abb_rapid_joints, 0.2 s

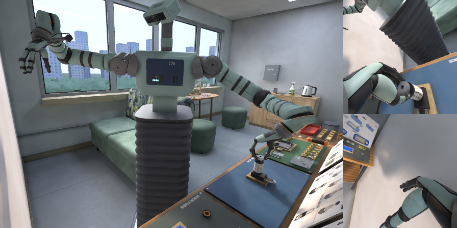R joints -22 93 47 118 117 -91 53, 358 -431 399, 0 0 -100, 100 0 0, 81, tips 13 -10 103, 18 89 104, 3 90 105. L joints 15 60 -11 85 137 -117 -58, 355 400 101, 0 -1 -100, 25 97 -1, 21, tips 13 -23 104, 20 -56 105, 5 -55 105. Torso joints 365. Base. Camera 989 58 421, -97 -2 -25, -3 100 4
T_ROB_R: MoveAbsJ [-21.8,93.2,47.3,118.4,116.9,-90.9,53.3], vmax, fine, tool0;
T_ROB_R: g_MoveTo 80.6;
T_ROB_R: Set_thumb [12.6,-10.3,103.3];
T_ROB_R: Set_index [17.8,89.0,104.3];
T_ROB_R: Set_middle [3.4,89.6,105.3];
T_ROB_L: MoveAbsJ [14.5,59.7,-11.3,84.6,137.0,-117.3,-58.2], vmax, fine, tool0;
T_ROB_L: g_MoveTo 20.7;
T_ROB_L: Set_thumb [12.6,-22.6,104.1];
T_ROB_L: Set_index [20.0,-56.3,105.0];
T_ROB_L: Set_middle [5.3,-55.5,105.4];
Set_torso [365.2];
Set_base [0.0,0.0,0.0];

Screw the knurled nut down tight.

T_ROB_R: MoveAbsJ [-21.8,93.2,47.1,118.4,116.8,-90.7,53.2], vmax, fine, tool0;
T_ROB_L: MoveAbsJ [14.7,59.7,-11.4,84.4,137.2,-117.4,-58.2], vmax, fine, tool0;
T_ROB_L: g_MoveTo 5.7;
T_ROB_L: Set_thumb [12.4,-28.7,103.1];
T_ROB_L: Set_index [20.0,-53.4,105.1];
T_ROB_L: Set_middle [5.3,-51.2,104.1];
